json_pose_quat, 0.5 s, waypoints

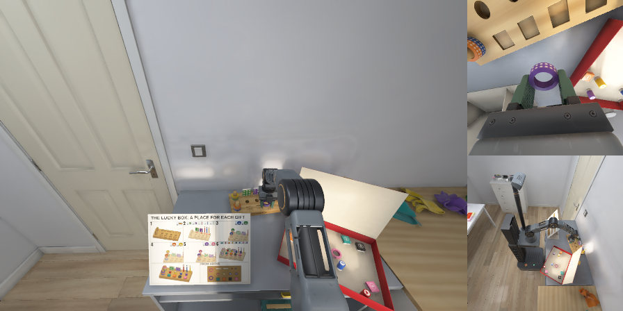R 606 -7 138, -6 0 -100, -2 -100 0, 43. Base. Camera 29 167 808, 85 1 -53, 1 -100 0
{"arm": {"position": [0.606, -0.007, 0.138], "rotation": [0.001, 1.000, -0.010, -0.028], "gripper": 0.043}, "base": [0.000, 0.000, 0.000]}

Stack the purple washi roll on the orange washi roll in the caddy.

{"arm": {"position": [0.643, 0.122, 0.132], "rotation": [0.001, 0.984, 0.179, -0.006], "gripper": 0.038}}
